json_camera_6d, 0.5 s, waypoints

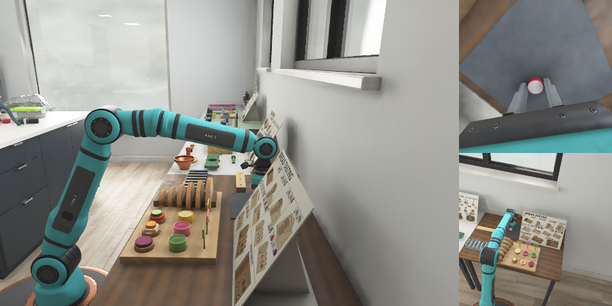R 122 190 1163, -1 96 27, 43 -24 87, 33. Base. Camera 520, 1 -96 -27
{"arm": {"position": [0.122, 0.190, 1.163], "rotation": [-0.901, -0.127, 0.416, 0.435, -0.243, 0.867], "gripper": 0.033}, "base": [0.000, 0.000, 0.000]}

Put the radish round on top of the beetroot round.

{"arm": {"position": [0.123, 0.162, 1.155], "rotation": [-0.901, -0.129, 0.415, 0.435, -0.242, 0.867], "gripper": 0.027}, "base": [0.000, 0.000, 0.000]}
